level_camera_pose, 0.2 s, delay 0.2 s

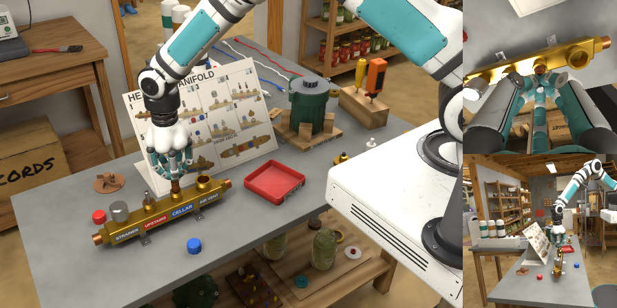R -165 631 795, 0 100 0, 78 0 -63, 6, tips 0 -11 146, 11 -4 147, 7 9 147, -6 9 147, -10 -3 146. Base. Camera 783, -2 59 81, 100 4 0
R459658449500600500578500437006t500500500i500500500m500500500r500500500l500500500 B500500500

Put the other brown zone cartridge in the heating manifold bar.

R459665449500600500578500437011t502519487i483507488m482478479r515479483l524509482
